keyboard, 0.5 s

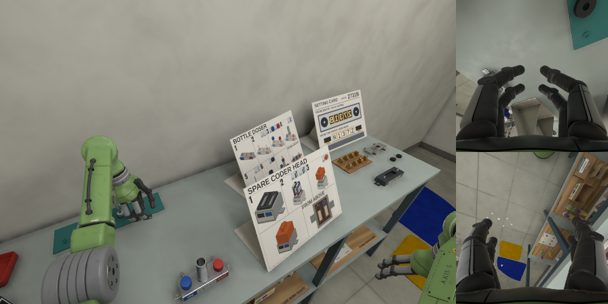R 491 631 248, 0 100 0, -78 0 63, 126, tips 18 -74 147, 18 74 147, -18 74 147, -18 -74 147. L -275 581 461, 25 97 0, -3 1 100, 24, tips 19 20 146, 18 -20 147, -18 -20 147, -18 20 147. Base. Head 4 36. Camera 1601, 0 59 81, 100 0 0

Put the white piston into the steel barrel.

L> a96 r8 w70 i2 q28 l7
